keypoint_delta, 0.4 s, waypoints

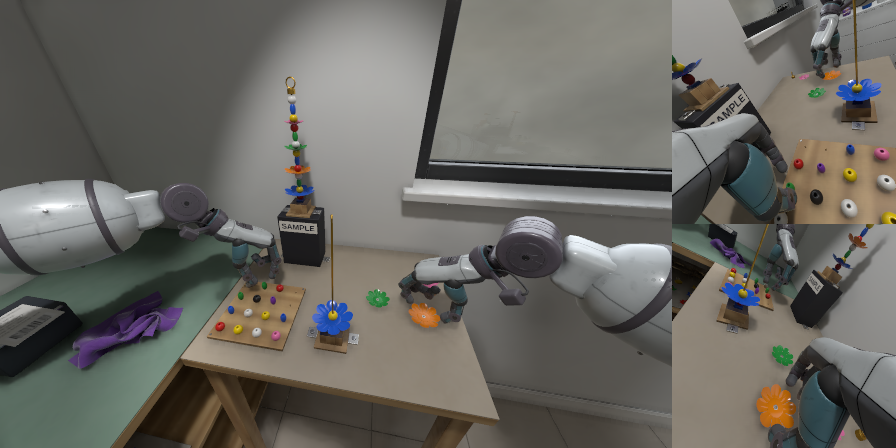R 215 437 362, 0 100 1, -78 0 63, 40, tips 22 17 145, 22 100 147, 9 54 93. L -194 412 445, 7 99 -12, -86 0 -50, 13, tips 21 -34 153, 23 -82 155, 9 -54 93. Base. Head 10 30. Camera 1267, 0 50 87, 100 0 0

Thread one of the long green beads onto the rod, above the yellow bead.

R500500500504500498497500503t499500500i500500500m500500501 L500526501495500499502501503t500499500i499500500m499500500 B500500500
